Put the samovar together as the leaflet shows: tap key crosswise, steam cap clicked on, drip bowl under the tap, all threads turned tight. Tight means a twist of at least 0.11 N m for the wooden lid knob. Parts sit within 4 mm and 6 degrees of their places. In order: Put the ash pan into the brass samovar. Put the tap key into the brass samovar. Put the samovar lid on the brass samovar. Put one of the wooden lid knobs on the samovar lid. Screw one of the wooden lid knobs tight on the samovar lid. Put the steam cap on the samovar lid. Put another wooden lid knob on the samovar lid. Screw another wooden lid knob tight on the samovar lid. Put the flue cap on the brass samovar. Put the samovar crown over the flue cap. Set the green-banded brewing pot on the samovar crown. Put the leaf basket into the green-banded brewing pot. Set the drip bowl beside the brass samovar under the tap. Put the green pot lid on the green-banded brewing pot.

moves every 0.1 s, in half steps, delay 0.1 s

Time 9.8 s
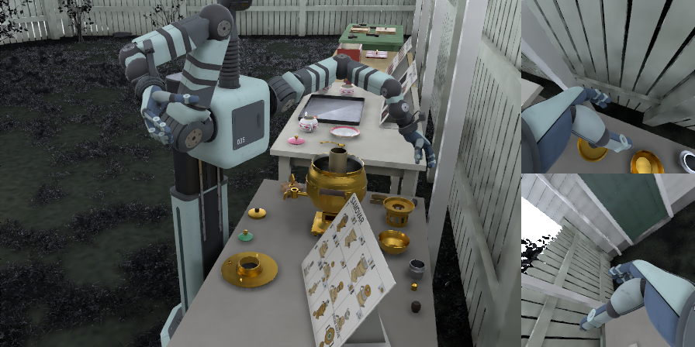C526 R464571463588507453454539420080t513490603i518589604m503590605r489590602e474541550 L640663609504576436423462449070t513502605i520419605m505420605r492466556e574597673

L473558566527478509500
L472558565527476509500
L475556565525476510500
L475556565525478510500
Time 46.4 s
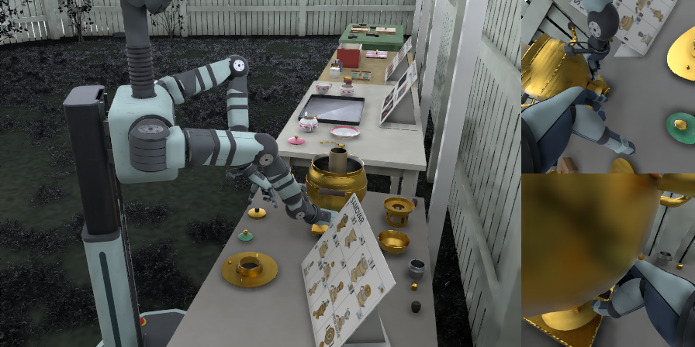C526 R566711594523570568596494474020t512517604i513562605m505537562r492533556e503622539 L505702606501600495403502524060t513509604i514412604m504460577r492466555e479593651

Lm501502491
hold
R498498497 L499498503t500499500i500502500m500500497
R494496487 L501492521502496499500t500495501i499505501
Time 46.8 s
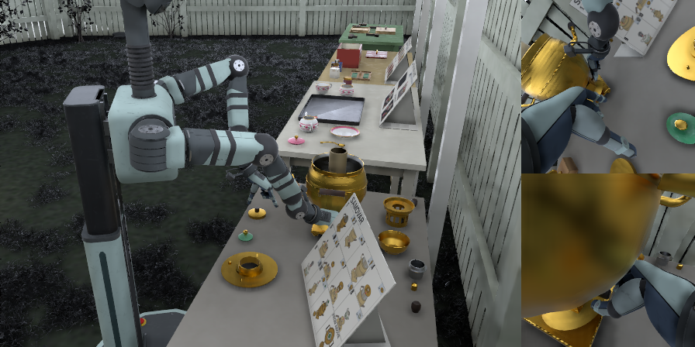C526 R566711594522570568596494474020t512517604i513562605m505537562r492533556e503622539 L505702606501600495403502524060t513511603i513411604m505463563r492466555e479593651

R491492475 L501486544502494499500t500492501i499507501m500500499
R483486454 L502482567500492500500t500490501i500509501
R471480445501500502500e511458484 L505476584500490500500t500489500i500510500
R447474467504506507500e509452488 L507474590501490502500t500489500i500511500e445474555
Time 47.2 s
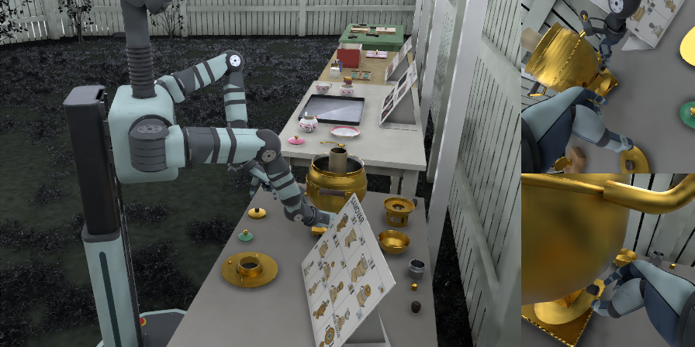C526 R564709587523570568596494474020t512517604i513562605m505537562r492533556e504618537 L506699618502600496402503519046t513501605i513421605m505463562r492466555e475590657

R422472499510512513500e505456490 L506474593501490502500t500489500i500511500e443476549
R410472518512514516500 L506474593500488500500t500489500i500511500
R412472517512514516500 L507474590500488500500t500489500i500511500
R418470492513516518500 L508474592503488501500t500491500i500505500
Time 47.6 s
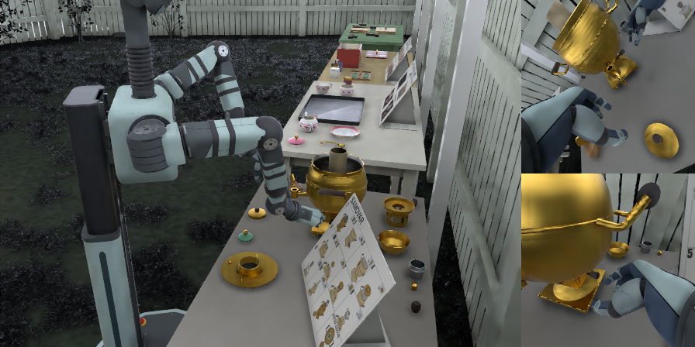C526 R547703587522567571594505467020t512517604i513562605m505537562r492533556e506608534 L508693638502600496401502511026t513488605i513435605m505463562r492466555e462584668

R432470462513516518500 L507474590503488501500t500499500i500505500
R458476432511512514500 L508474589502488499500t500498500
R481482413509510511500 L508474589500490500500t500498499i500504499
R494484403508508509500 L514478590501488502500t501485497i502514497m500500498r500500498
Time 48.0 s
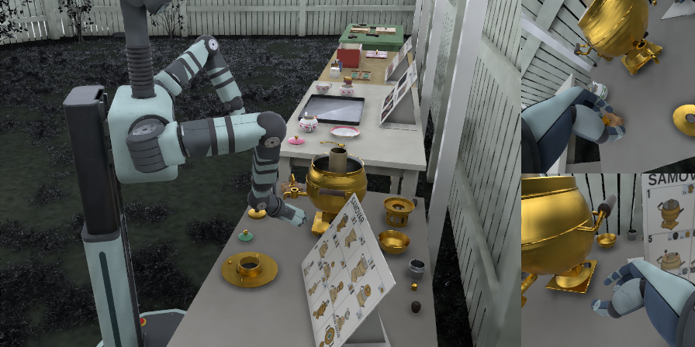C526 R535697575522563575588519457020t512517604i513562605m505537562r492533556e508600522 L510687661502600497400502502017t513482604i513441605m505463562r492466555e450579675

R498484402507508507500e499460461 L522484588503486501500t500498500i500500501m499500500r500501500
R501484403507508507500 L541500569503478501500t500494499i500505499m499500500r500500499
R501486403507508507500 L558518548503472501500t499506501i499494501m500500501r500500501
R502486400507508507500 L575532526504470502500
